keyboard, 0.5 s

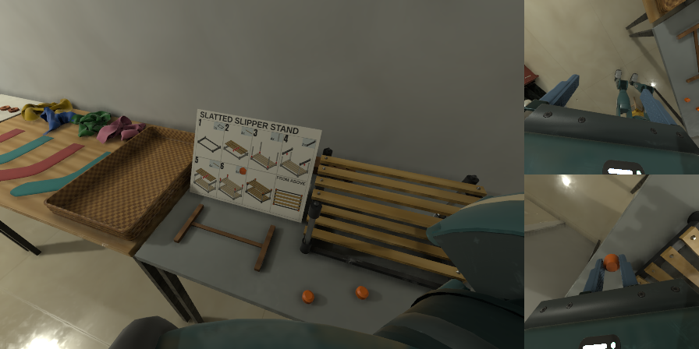R 646 511 327, 0 100 0, -87 0 -50, 27. L -447 263 114, 0 100 0, 90 0 43, 110. Base. Camera 1407, 0 67 74, 100 0 0

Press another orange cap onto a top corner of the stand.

R> a25 r103 w48 q20 x11
